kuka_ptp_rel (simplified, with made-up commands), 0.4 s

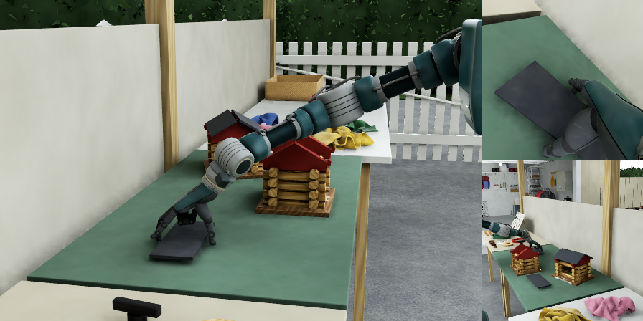R joints 66 10 -89 54 42 -47 53, 699 32 15, 0 0 -100, 99 15 0, 96, tips 16 -5 124, 24 131 109, 4 124 121, -10 40 66, -21 39 60. Torso joints 744. Base. Camera 299 1320 524, 20 -95 -23, -98 -21 -1

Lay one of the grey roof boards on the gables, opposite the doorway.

PTP_REL {A1 -0.01, A2 -0.03, A3 0.01, A4 -0.07, A5 0.02, A6 0.01, A7 -0.04}
GRIP(83.7)
SET_thumb({thumb_x 1.6, thumb_y 28.4, thumb_z 1.9})
SET_middle({middle_x -3.8, middle_y -13.1, middle_z 3.9})
